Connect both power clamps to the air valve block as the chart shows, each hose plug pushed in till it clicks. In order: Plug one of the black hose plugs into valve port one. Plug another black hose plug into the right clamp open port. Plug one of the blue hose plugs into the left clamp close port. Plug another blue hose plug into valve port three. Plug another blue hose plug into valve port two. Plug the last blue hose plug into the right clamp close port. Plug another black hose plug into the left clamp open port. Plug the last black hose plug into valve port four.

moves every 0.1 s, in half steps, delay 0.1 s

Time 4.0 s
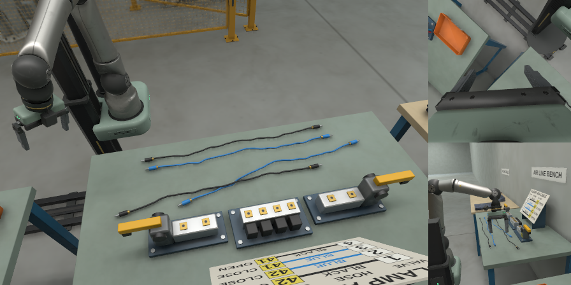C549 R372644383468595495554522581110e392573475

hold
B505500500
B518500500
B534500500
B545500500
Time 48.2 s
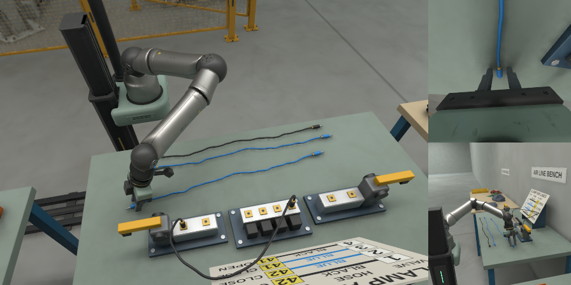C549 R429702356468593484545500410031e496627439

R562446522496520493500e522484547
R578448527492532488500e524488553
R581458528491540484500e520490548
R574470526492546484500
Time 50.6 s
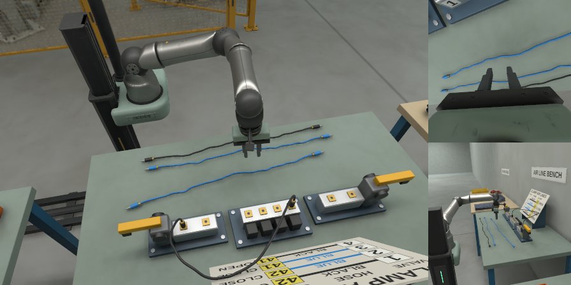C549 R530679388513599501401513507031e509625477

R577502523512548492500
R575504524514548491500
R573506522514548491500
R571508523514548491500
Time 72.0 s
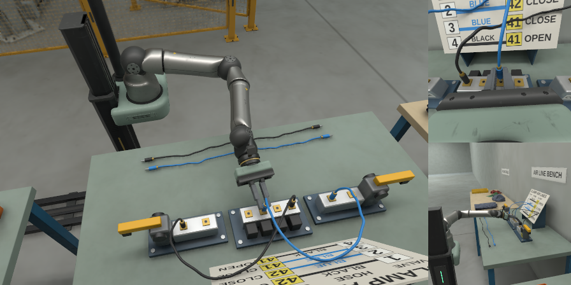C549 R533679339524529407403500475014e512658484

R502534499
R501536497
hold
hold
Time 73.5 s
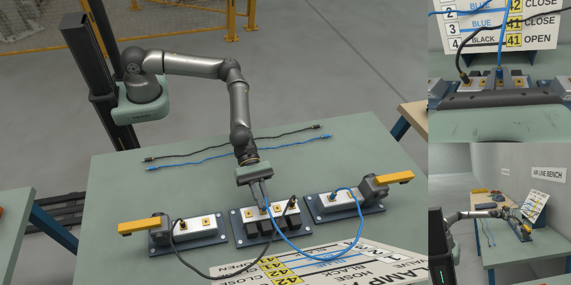C549 R533679339524527407403500475014e512660484

R501514497
R502508499
R502506499
hold
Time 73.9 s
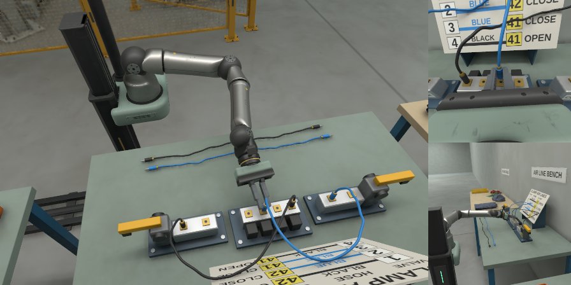C549 R533679339524530408403500475014e513657484

R500506500
hold
hold
R500508500
hold
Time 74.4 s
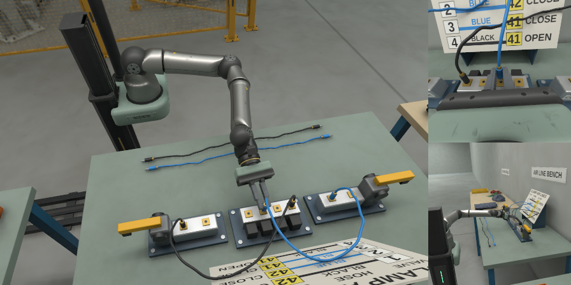C549 R533679339524530408403500475014e513656484

R502508499
hold
R497510499
R498508501
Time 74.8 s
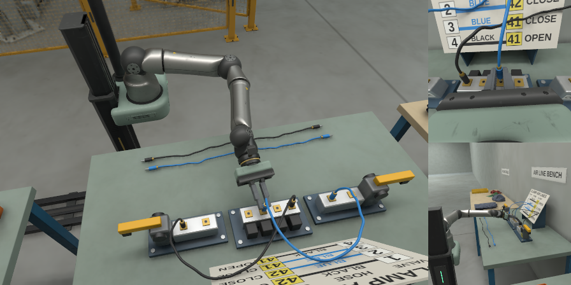C549 R533679339524530408403500475014e513656483

R501508502
hold
R503510501
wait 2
R504508499
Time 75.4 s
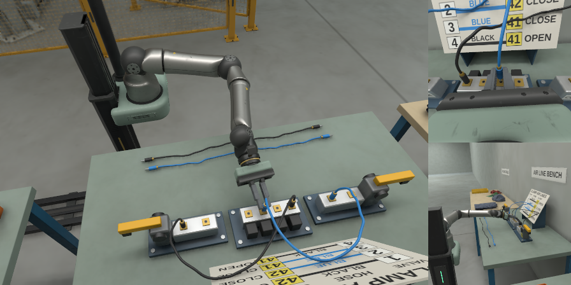C549 R533679339524530408403500475014e513657484

hold
R503508497
R503508495
R501508496
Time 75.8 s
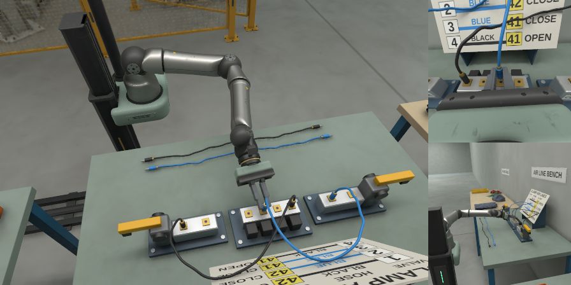C549 R533679339524530408403500475014e513656483

hold
R497508497
R496508499
hold
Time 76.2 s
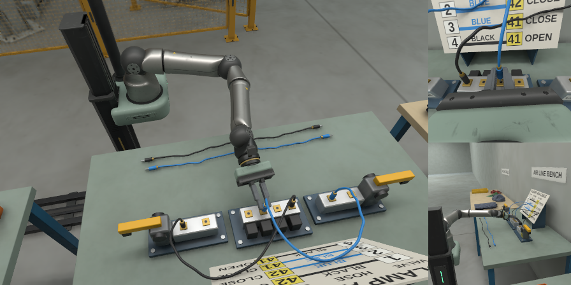C549 R533679339525530408403500474014e513656483

R494508500
R494508502
R495508504
R496508506
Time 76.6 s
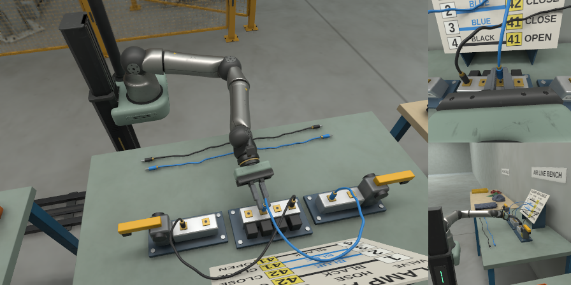C549 R532679339525529408403500474014e512658484

R499508504
R499504498501500502500
R497504499
R497506499
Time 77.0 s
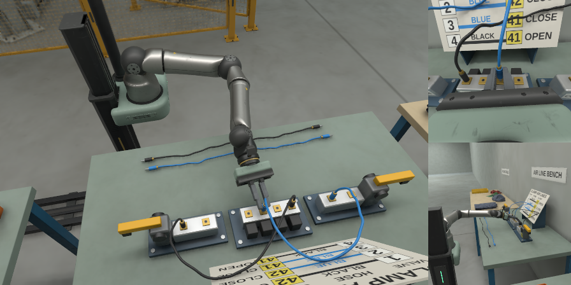C549 R532680340525531408403500474014e513657484

R499506498
R500508500502500499500
hold
R500508500503498501500
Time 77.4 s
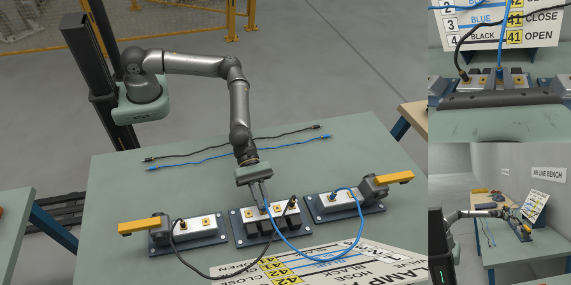C549 R532680340525531408403501474014e513657484

R500510500
hold
R500510500
R500506500
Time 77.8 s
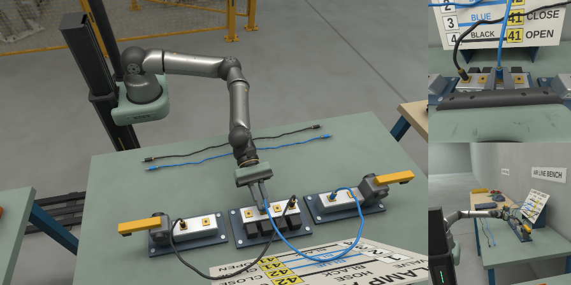C549 R532681340526531408404500473014e512658484

hold
R500508500
R500510500
hold
R500512500
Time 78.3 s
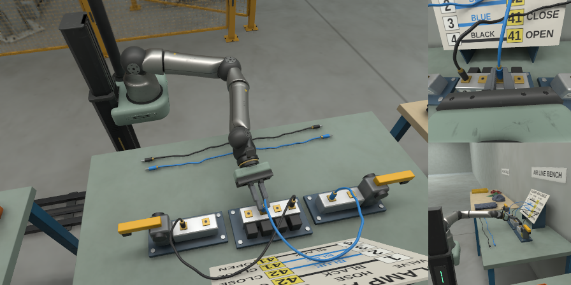C549 R532681340526531408404500473014e512659484

R500512500502500499500
R502510499
hold
hold
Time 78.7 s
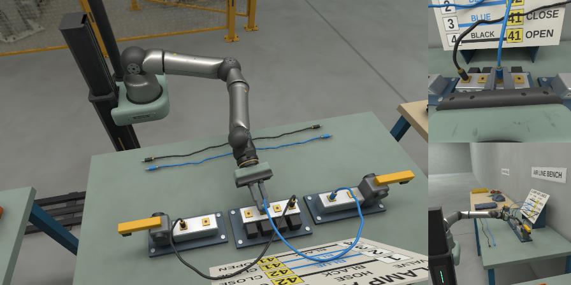C549 R532681340526530408404501473014e512659484

R500500500500500500500
hold
hold
hold
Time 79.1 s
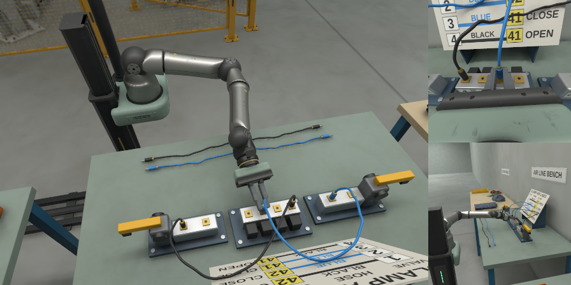C549 R532681340526530408404501473014e512659484

hold
R500504500
R502510499
R502516499
R502522499
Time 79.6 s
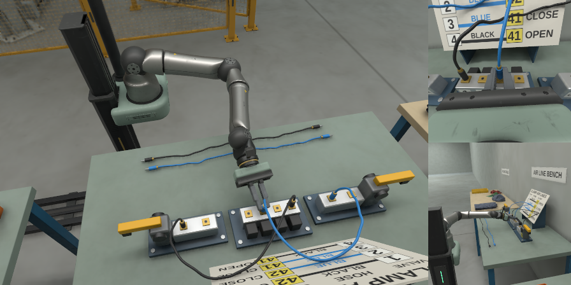C549 R532682340525529408404501474014e512660484

R502524499
R501526497
R501528497
R501524497
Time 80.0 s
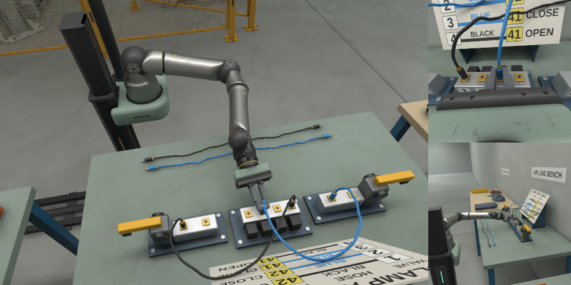C549 R532683340526528408404501474014e512662484

R501526497
R501530497
hold
R501532497
